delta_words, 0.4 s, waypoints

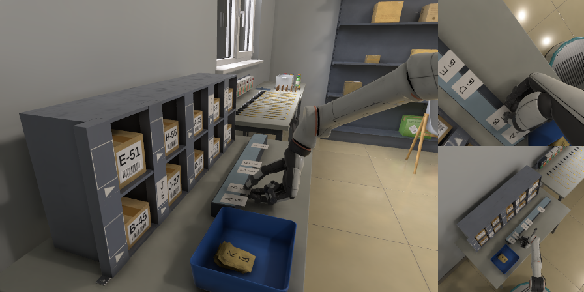R 111 433 739, -87 48 10, 48 88 -4, 6, tips 22 52 177, 34 80 178, 9 80 178, -14 57 94, -30 55 85. Base. Camera 485, 0 36 93, 100 -1 0

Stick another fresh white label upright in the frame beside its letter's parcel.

R up 1 close 6t500503500i500494500m500494500r500500500l500500500 B500500500
